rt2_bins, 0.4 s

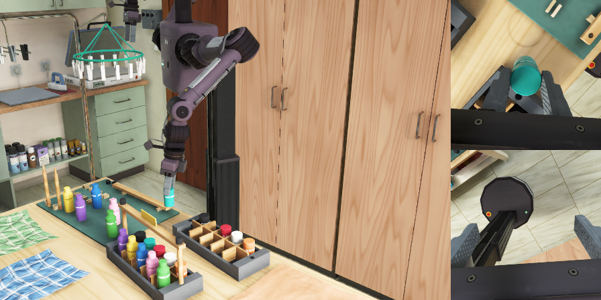R 222 -282 566, 12 6 -99, 2 -100 -6, 110. L 276 505 159, 14 -9 -99, -54 -84 0, 34. Base. Camera 636 1920 827, -35 -87 -34, -93 37 0

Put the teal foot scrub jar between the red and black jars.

0 128 128 128 128 128 128 0 76 184 128 127 128 141 183 128 128 128
